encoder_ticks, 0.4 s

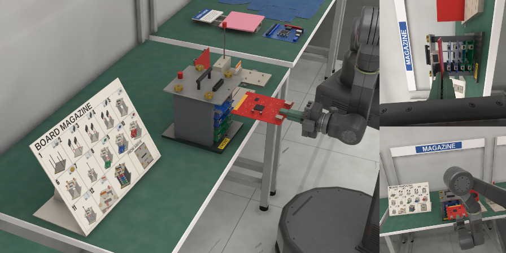R joints -114 70 117 -80 88 94, 144 383 950, 97 23 -1, 1 -6 -100, 1. Torso joints 537. Base. Camera -606 1736 1906, 54 -63 -55, -76 -65 0
756,2843,3383,1139,3051,3114,1,537,0,0,2048

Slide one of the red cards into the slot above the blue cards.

828,2854,3405,1015,3074,3190,0,537,0,0,2048
